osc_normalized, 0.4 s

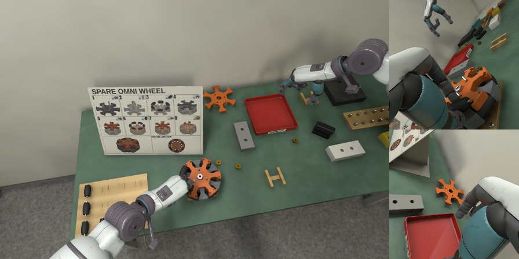R 780 -383 992, 1 0 -100, 77 64 1, 56, tips 22 6 153, 21 110 154, 9 54 92. L 647 117 875, 29 -35 -89, -25 87 -42, 8, tips 21 -37 153, 24 -75 155, 9 -56 78. Base. Camera 396 148 1687, 48 -16 -86, -36 -93 -3

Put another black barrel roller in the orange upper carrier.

[0.000, 0.000, 0.000, 0.000, 0.000, 0.000, 0.06, 0.000, 0.000, 0.000, 0.000, 0.000, 0.000, 0.000, 0.000, 0.000, -0.008, -0.003, -0.021, -0.006, 0.028, 0.000, 1.00, 0.008, 0.004, -0.001, 0.000, 0.000, 0.000, 0.000, 0.000, 0.000, 0.000, 0.000, 0.000]
